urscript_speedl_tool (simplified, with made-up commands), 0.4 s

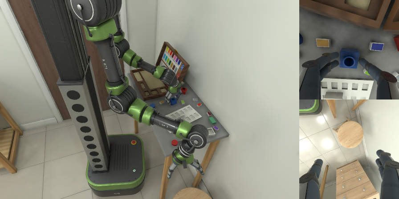R 177 812 381, 22 97 -14, 97 -20 9, 126, tips 0 -75 146, 12 74 147, -12 74 147. L 180 870 927, -1 100 0, 87 0 50, 49, tips 0 33 145, 12 -33 147, -12 -33 147. Base. Camera 1700, 1 68 73, 100 -2 0

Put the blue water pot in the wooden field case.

right: speedl(in_tool([0.000, 0.000, 0.000, 0.00, 0.00, 0.00]), a=5)
right: rq_move(0)
right: set_thumb([0.000, 0.000, 0.000])
right: set_index([0.000, 0.000, 0.000])
right: set_middle([0.000, 0.000, 0.000])
left: speedl(in_tool([0.000, 0.001, 0.006, -0.01, -0.02, 0.00]), a=5)
left: rq_move(193)
left: set_thumb([0.000, -0.013, -0.005])
left: set_index([0.000, 0.005, -0.002])
left: set_middle([0.000, 0.005, -0.002])
set_base([0.000, 0.000, 0.000])
